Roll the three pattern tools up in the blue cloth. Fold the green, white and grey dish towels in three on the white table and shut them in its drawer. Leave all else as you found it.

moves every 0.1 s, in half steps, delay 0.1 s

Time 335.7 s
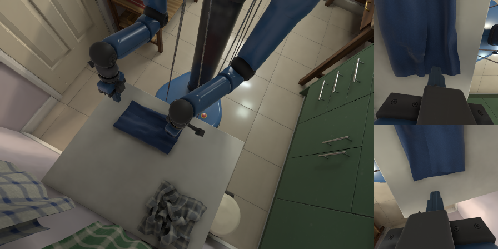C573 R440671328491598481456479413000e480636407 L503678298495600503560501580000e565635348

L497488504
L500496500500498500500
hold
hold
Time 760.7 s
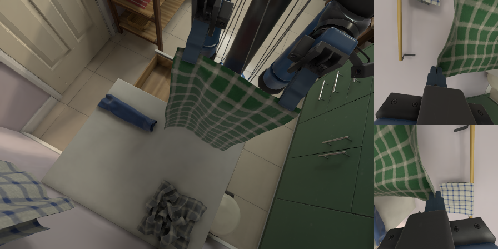C573 R508569304469531410490405470002e528630365 L552569282446531422518595525002e591630336

B481500501
hold
hold
hold
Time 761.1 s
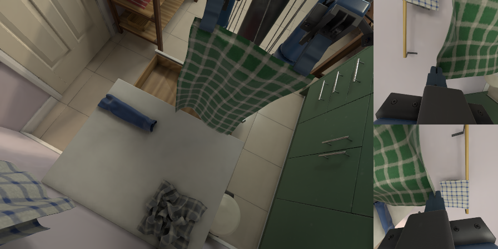C573 R515567318469530410490404472002e533630374 L559567296446529421517596524002e596630346

hold
hold
hold
hold
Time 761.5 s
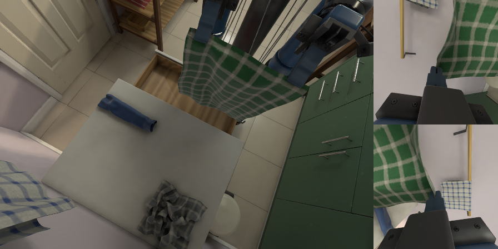C573 R513568314469531410490405471002e532630373 L557568292446530422518595525002e596630345

hold
hold
hold
hold
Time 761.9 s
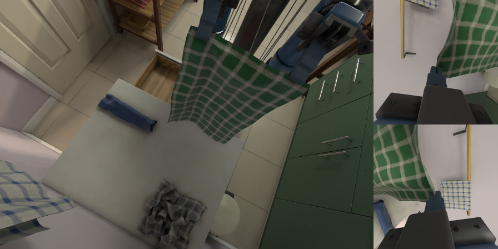C573 R513569314469531410490405471002e532630373 L557568292446531422518595525002e596630345

R496500495 L496500495
R487504482 L489504481
R478510468500502500500 L480510468
R474512459 L474512459500498500500
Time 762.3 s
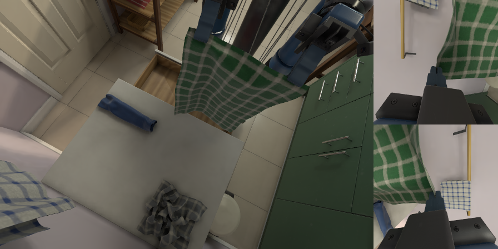C573 R512569313469531410490405471002e532630374 L556569291446530422518595525002e596630345

R473512458 L472512456
R474510459500502500500 L473510458
R475510461 L474510459
R474510459 L474510459500498500500
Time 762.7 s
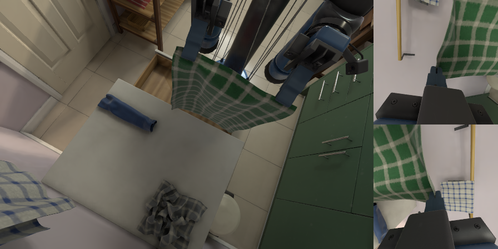C573 R506572303468531411489405471002e530631375 L550571281447531421518595525002e597630344

R471510458500502500500 L474512459
R471512458 L473512458500498500500
R474512459 L473512458
R476512465500502500500 L477512462
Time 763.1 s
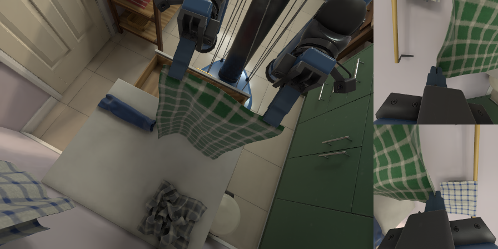C573 R499574294467531411489405471002e527630375 L544574272448531420517595526002e597629342

R485516483 L487516482
R498520501 L499520503
R508520516 L508520516500498500500
R511518523 L511518523
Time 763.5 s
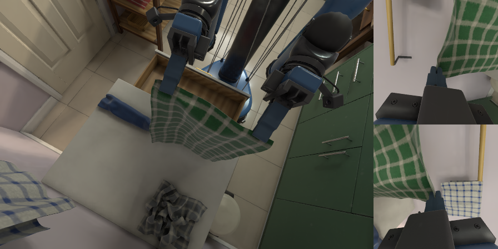C573 R496578289466531411489405471002e527631376 L541578267448531420517595525002e598630342

R512518525 L511518523
R511518523 L511520523
R512520521 L510520522
R513520523 L511520523
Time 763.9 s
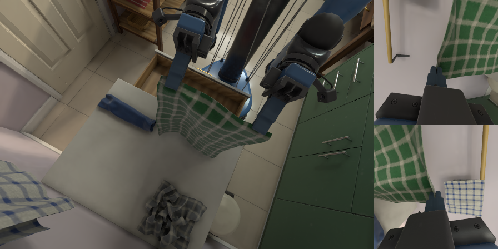C573 R498582295466531411489405471002e529636380 L543582272449531420517595526002e600634347

R512522525 L515522526
R514526529 L516526528
R516526528 L514526529
R516526528 L514526529
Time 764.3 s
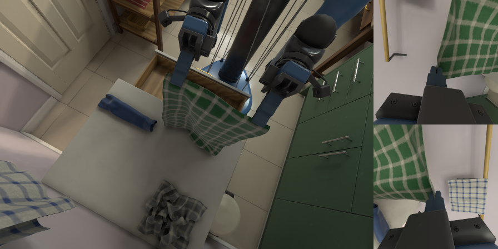C573 R501588300466531411489405471002e531641386 L546588277449531420517595526002e604639352

R514528529 L513528527
R513528527 L513528527
R513528527 L513528527
R514528529 L514528529
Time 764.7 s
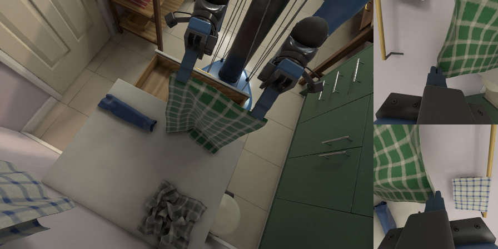C573 R504594306466531411489405471002e534646394 L549594284449531420517595526002e609645358

R514526529 L514528529
R516528528 L516526528
R516528528 L515528526
R513526527 L513526527
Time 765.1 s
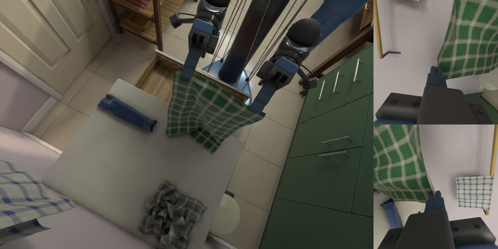C573 R508600313466531411489405471002e538651403 L552600290449531420517595526002e614650365

R510522522 L510520522
R508514516 L508516516
R503508507
L501502502
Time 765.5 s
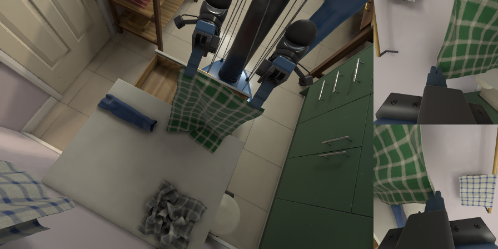C573 R510605317466531411489405471002e540654411 L554605294449531420517595526002e619653371

hold
hold
hold
hold
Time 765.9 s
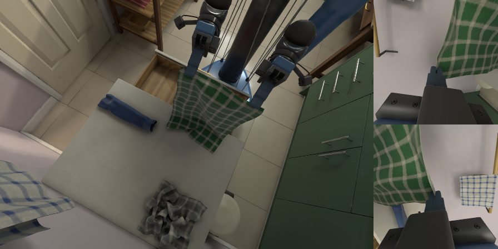C573 R510605318466531411489405471002e540654411 L555605295449531420517595526002e620653371

R501498502
L501500502
hold
hold
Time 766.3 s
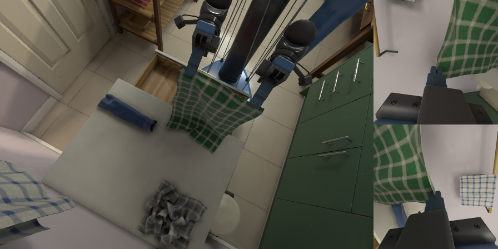C573 R510605318466531411489405471002e540654411 L555605295449531420517595526002e620653371

hold
hold
hold
hold
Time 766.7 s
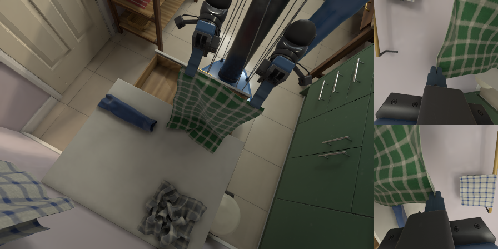C573 R510605318466531411489405471002e540654411 L555605295449531420517595526002e620653371

hold
hold
hold
hold
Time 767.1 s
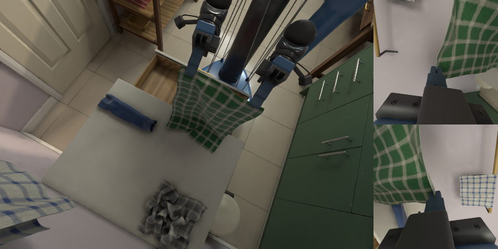C573 R510605318466531411489405471002e540654411 L555605295449531420517595526002e620653371

hold
hold
hold
hold
hold
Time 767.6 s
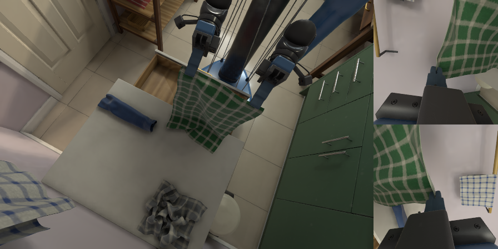C573 R510605318466531411489405471002e540654411 L555605295449531420517595526002e620653371

hold
hold
R501506506 L503504505
R503512514 L503512512
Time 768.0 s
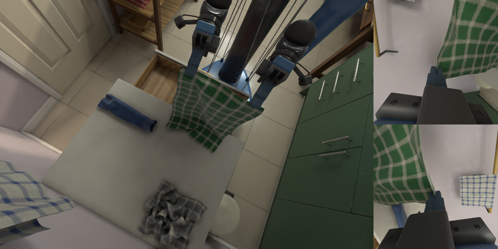C573 R510605318466531411489405471002e540654411 L555605295449531420517595526002e620653371

R505518520498500501500 L502520519
R505526524 L503524525
R506528526 L506526526
R505528524 L506528526
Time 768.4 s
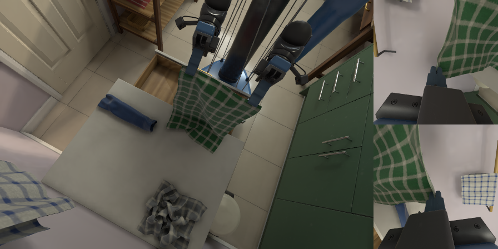C573 R511610322466531411489405471002e542657419 L555610299449531420517595526002e624655376

R504530522 L505530524503502501500
R502532523 L504530522
R502532523 L502532521500500500500
R502532519 L500532518
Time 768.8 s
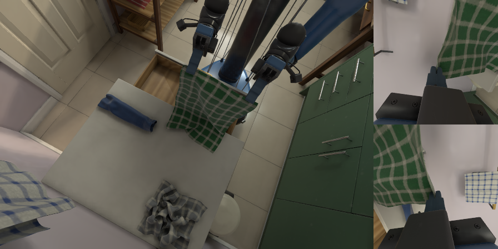C573 R512616327466531411489405471002e545658430 L557616304448531421517595527002e631657382

R497530504502500499500 L497530504502500499500
R489530487504500498500 L492530488505500497500
R486528476505500497500 L487528477505500497500
R487526473505500497500 L487526473503500496500
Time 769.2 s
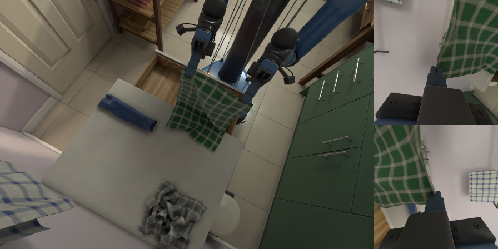C573 R511623328466532411489405470002e547659437 L556623305448533421517595528002e635658385

R487526473 L487526473503500496500
R488524475504502500500 L486524476504500498500
R486522476504502500500 L488524475504498498500
R488524475504500498500 L487524473504498498500
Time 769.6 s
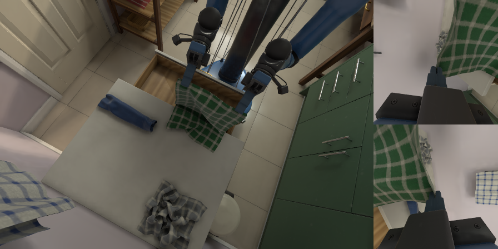C573 R508629322466535413488406467002e545659433 L553629299449536422519593530002e633658383

R487526473504500498500 L487524473504500498500
R485524474504502498500 L488526475504500498500
R486524476504502498500 L488524475504498498500
R489524477504500498500 L489522477504498498500
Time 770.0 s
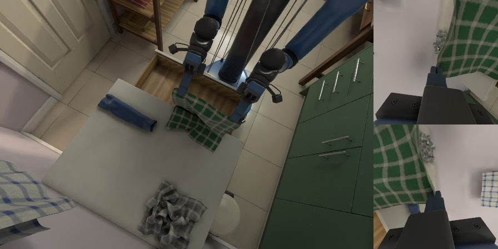C573 R505635316466538414486407465002e544658429 L550635293450538422520592533002e631657380

R490518480504500498500 L489518481504500498500
R493512486 L491514486
R497506493 L497506493
hold
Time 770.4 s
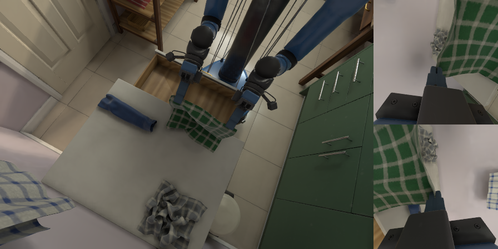C573 R503639311466540415485408463002e543658426 L547639289451541423521591535002e628656378

hold
L501500502
hold
hold
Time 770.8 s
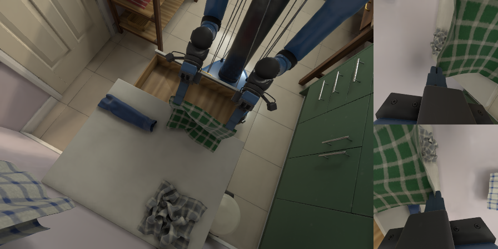C573 R503639311466540415485408463002e543658426 L547639289451541423521591535002e628656378

hold
hold
R497506495502500499500 L497506493501500497500
R493514486504500498500 L493512486503498496500
R488520475507500497500 L489520477506498495500
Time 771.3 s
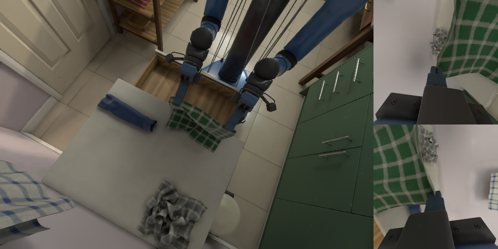C573 R502640310466541415485409462002e543658425 L547640288452541423522591535002e628656378

R485526469510500497500 L485526469508500494500
R485532469510502497500 L485532469506500495500
R485536474509502496500 L487534473506500495500
R490536478507500497500 L491538478509500496500
